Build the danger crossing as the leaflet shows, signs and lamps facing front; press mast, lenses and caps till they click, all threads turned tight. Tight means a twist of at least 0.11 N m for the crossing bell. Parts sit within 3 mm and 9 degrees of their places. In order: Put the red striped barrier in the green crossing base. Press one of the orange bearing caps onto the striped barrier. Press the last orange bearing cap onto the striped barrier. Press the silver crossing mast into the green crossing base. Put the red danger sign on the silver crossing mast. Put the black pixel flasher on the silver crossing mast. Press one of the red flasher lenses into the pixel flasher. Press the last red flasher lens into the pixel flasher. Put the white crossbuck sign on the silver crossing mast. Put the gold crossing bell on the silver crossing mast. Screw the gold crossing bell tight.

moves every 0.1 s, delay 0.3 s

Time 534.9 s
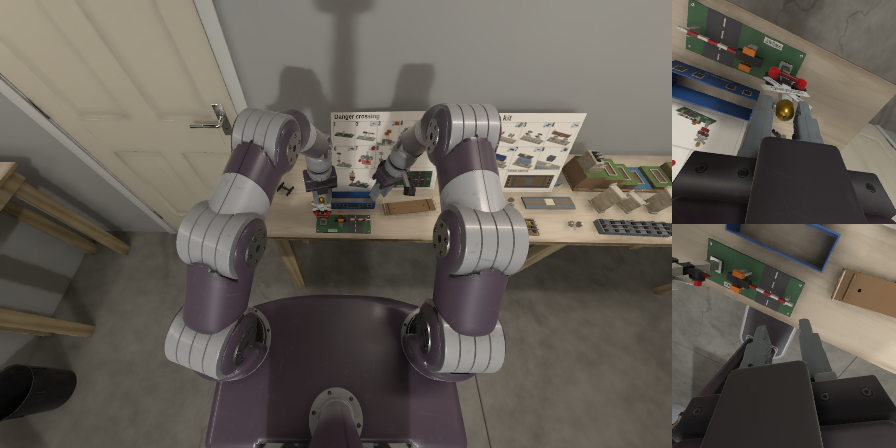C561 R530677371476597500583521552033e544572322 L483680368501600499408500460026e470574320 E500560

L500499499500445501500
L500499499500445501500
L500499499500446500500
L499499499500445500500
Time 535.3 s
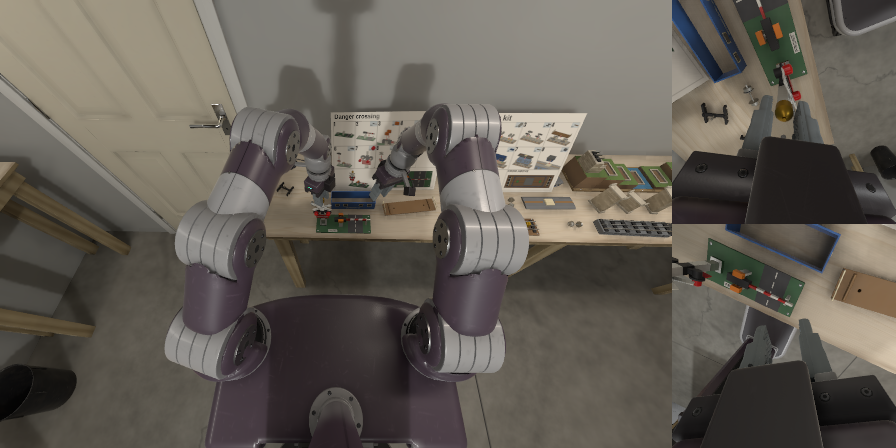C561 R530677371476597500583521552033e544572322 L483680368501600500468500405026e470574320 E500560

L499499499500445500500
L499499499500445500500
L500499499500445500500
L500499499500445501500
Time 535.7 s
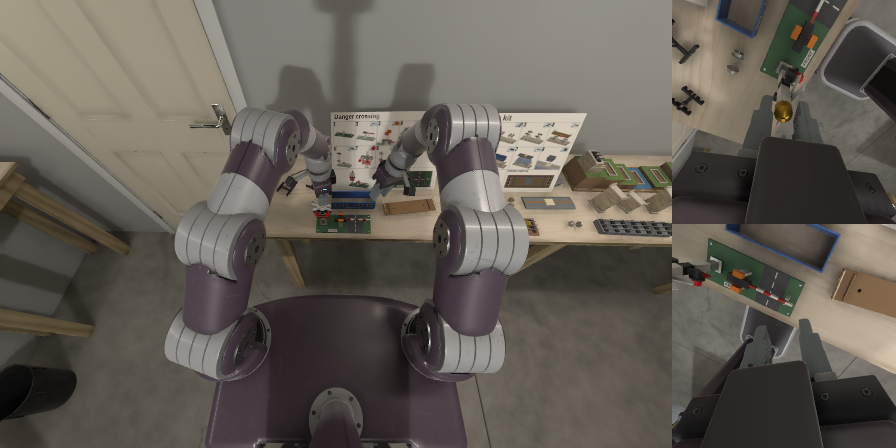C561 R530677371476597500583521552033e544572322 L483680368501600500547500412026e470574320 E500560

L499499499500445501500
L499499499501445500500
L499499499501446500500
L499499498500445500500
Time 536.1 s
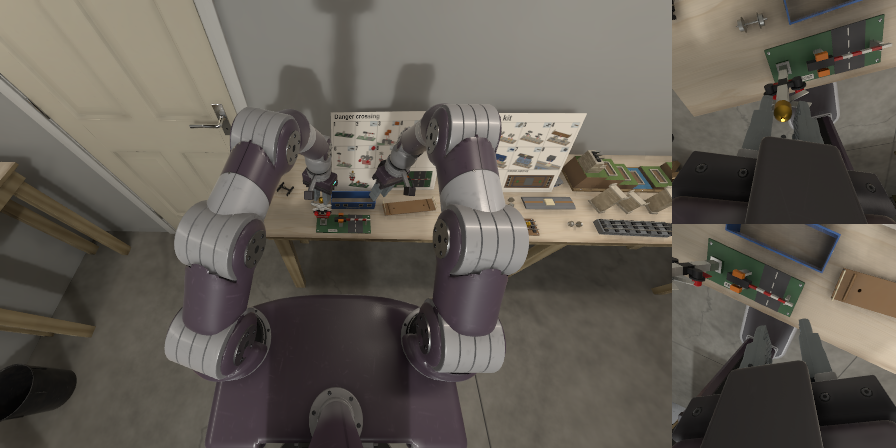C561 R530677371476597500583521552033e544572322 L483680368500600501597500474026e470574320 E500560

L500499498500445500500
L500500499500445500500
L499500499500446500500
L499499499500445500500
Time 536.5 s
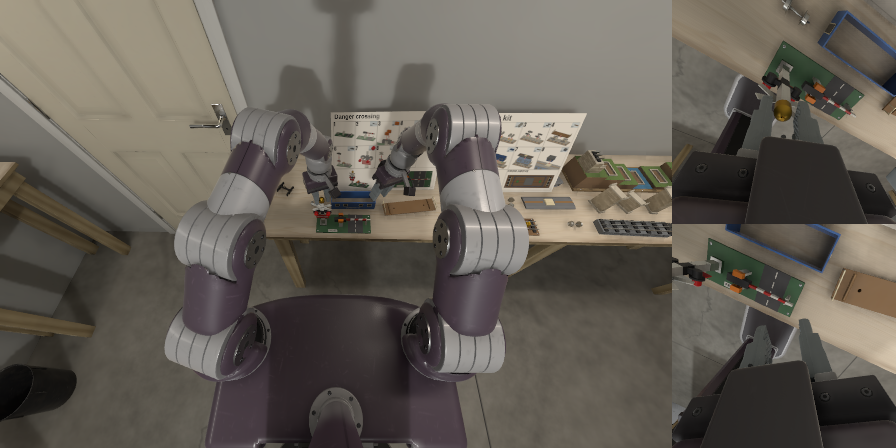C561 R530677371476597500583521552033e544572322 L483680368499600501584500554026e470574320 E500560

L500498499501445501500
L500499499501446501500
L500499499501445500500
L499499498500444500500
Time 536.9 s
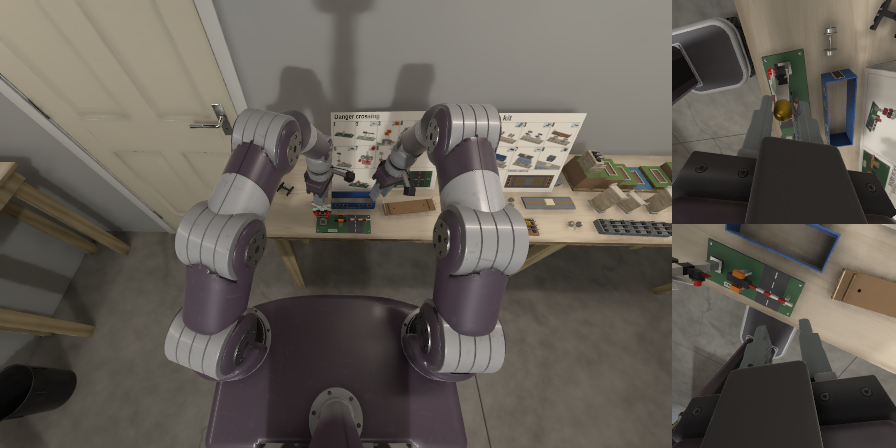C561 R530677371476597500583521552033e544572322 L483680368499600500519500598026e470574320 E500560

L499499499500445500500
L500499499500449500500
L500499499501468500500
hold
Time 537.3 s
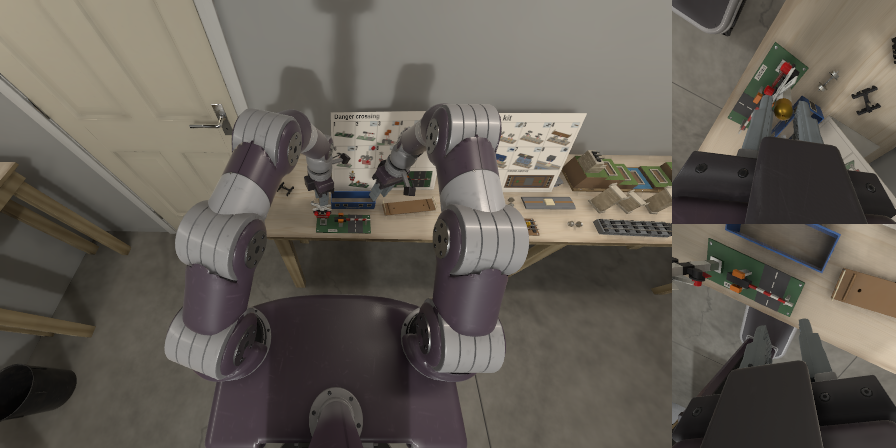C561 R530677371476597500583521552033e544572322 L483680368499600499441500580026e470575320 E500560

L500499499500499500500
L499499499500500500495
hold
hold
